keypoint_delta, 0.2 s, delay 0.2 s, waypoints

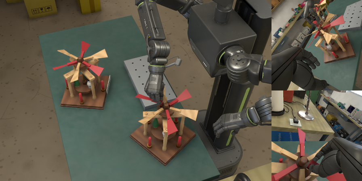R 83 992 807, 21 97 -11, -41 -2 -91, 1, tips 13 29 104, 13 49 105, 6 38 53, -8 36 47, -18 35 43. L 307 971 650, 0 100 0, 96 0 -28, 36, tips 12 -15 104, 18 -63 105, 3 -64 105, -10 -64 102, -23 -66 92. Base. Camera 1233, -1 75 66, 100 1 0

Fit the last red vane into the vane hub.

R503504501493500494497500502t501508498i501492497m500499501r500500500l501499501 L500500500505500498496500501t500500500i500500500m500499500r500499500l500499500 B500500500
